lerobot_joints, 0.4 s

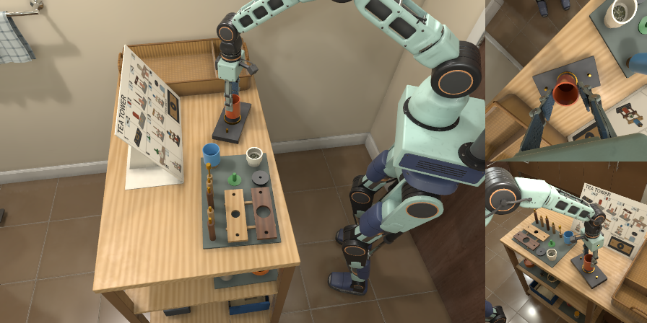R joints 3 55 0 74 0 50 -3, 639 -33 117, 1 0 -100, 0 100 0, 54. Torso joints 441. Base. Camera 308 851 969, 19 -58 -79, -95 -31 0
{"j1.pos": 2.8, "j2.pos": 55.3, "j3.pos": -0.3, "j4.pos": 74.1, "j5.pos": 0.2, "j6.pos": 50.2, "j7.pos": -3.3, "grip.pos": 39, "t1.pos": 440.8, "forward.pos": 0.0, "left.pos": 0.0, "turn_left.pos": 0.0}

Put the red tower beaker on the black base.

{"j1.pos": 2.7, "j2.pos": 55.7, "j3.pos": -0.3, "j4.pos": 74.2, "j5.pos": 0.2, "j6.pos": 49.8, "j7.pos": -3.1, "grip.pos": 35, "t1.pos": 440.8, "forward.pos": 0.0, "left.pos": 0.0, "turn_left.pos": 0.0}
